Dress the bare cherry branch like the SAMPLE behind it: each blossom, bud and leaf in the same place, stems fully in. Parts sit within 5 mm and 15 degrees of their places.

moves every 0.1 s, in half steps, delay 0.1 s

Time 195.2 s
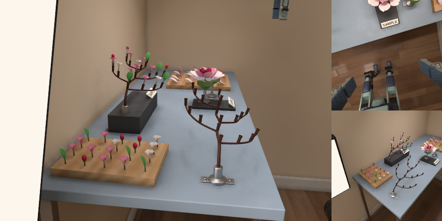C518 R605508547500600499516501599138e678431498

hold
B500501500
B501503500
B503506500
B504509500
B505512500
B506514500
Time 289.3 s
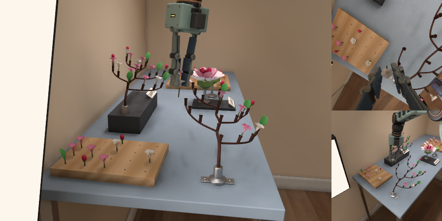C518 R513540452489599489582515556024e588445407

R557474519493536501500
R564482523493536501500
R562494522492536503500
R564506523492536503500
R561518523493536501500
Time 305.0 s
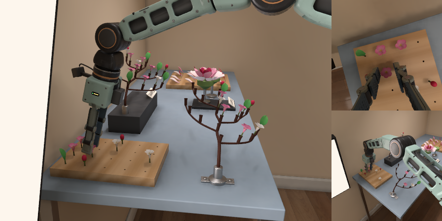C518 R453584437474596506518499598035e551490407

hold
hold
R500500500
R500502500500500500488
hold
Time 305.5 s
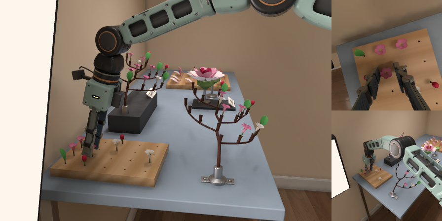C518 R453584437474596506518499598035e551490407

hold
hold
R500496500
R500478500
R503458500
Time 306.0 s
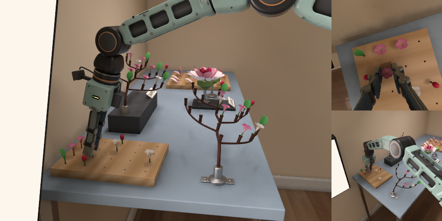C518 R453584437474597506518499598024e551489407

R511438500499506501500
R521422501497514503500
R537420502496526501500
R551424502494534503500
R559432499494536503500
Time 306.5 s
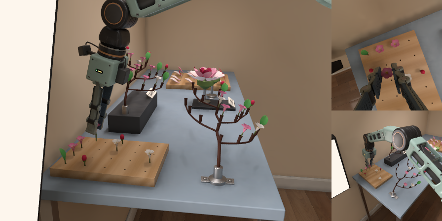C518 R459565437473596507532502595024e559471404

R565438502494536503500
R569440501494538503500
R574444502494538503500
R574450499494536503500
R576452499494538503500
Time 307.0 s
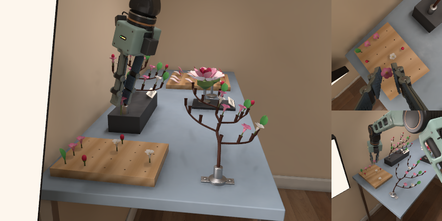C518 R478549438473595512563508577025e575450397

R579456499494538503500
R581460498494536503500
R582464496494536503500
R585470496494536503500
R588476496493536501500
